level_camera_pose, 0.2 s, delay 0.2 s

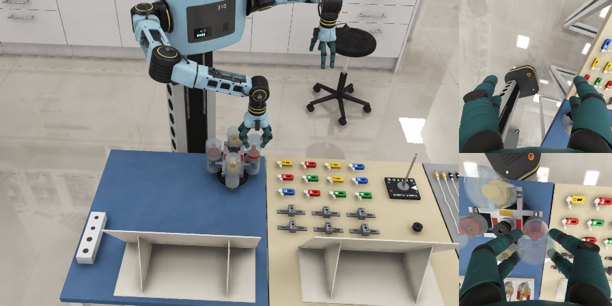R 110 1048 1185, 0 100 0, 100 0 3, 39, tips 19 -27 130, 19 28 131, -19 27 131, -19 -26 130. L 381 921 1551, 0 100 0, 21 0 -98, 112, tips 19 66 131, 19 -66 131, -19 -66 131, -19 66 131. Base. Camera 1226, 1 68 73, 100 -2 0
R527762546500600500600500503039t500500500i500500500m500500500r500500500 L595730638500600500521500402112t500500500i500500500m500500500r500500500 B500500500

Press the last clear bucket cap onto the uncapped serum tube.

R528766546492600500600508503024t499522493i500465485m500466485r500534486
